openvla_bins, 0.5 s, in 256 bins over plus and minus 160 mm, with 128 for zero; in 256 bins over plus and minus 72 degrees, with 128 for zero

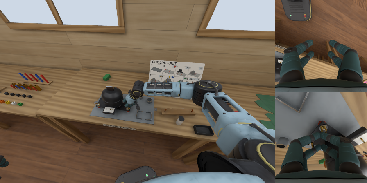R -66 92 682, -32 49 81, -84 25 -49, 0, tips 19 -8 124, 19 4 123, -19 6 124, -19 -6 124. L -452 251 275, 0 70 72, -96 21 -20, 40, tips 18 28 131, 19 -28 131, -19 -28 131, -19 28 131. Base. Camera 623, 0 -70 -72

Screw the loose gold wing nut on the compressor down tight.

124 133 122 126 122 96 54 128 127 128 128 128 128 128 128 128 128 128 128 128 128 128 128 128 128 92 128 128 128 128 128 128 128 128 128 128 128 128 128 128 128
